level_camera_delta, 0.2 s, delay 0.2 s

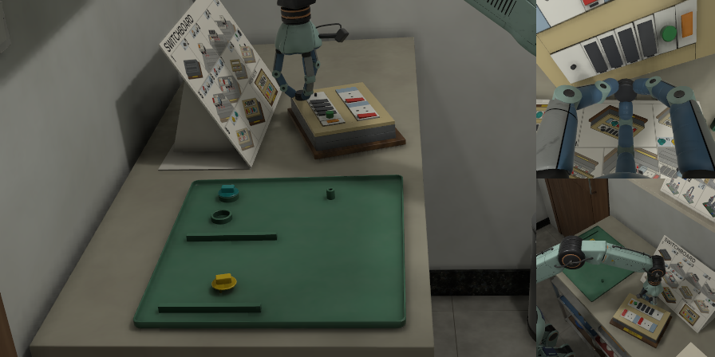R 9 672 1743, 0 100 -1, -62 -1 -79, 21, tips 0 -18 146, 15 9 146, -17 10 146. Base. Camera 770, -4 45 89, 100 9 0

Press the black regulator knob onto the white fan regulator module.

R526506564501501500485t500520489i476485484m525485484 B500500500
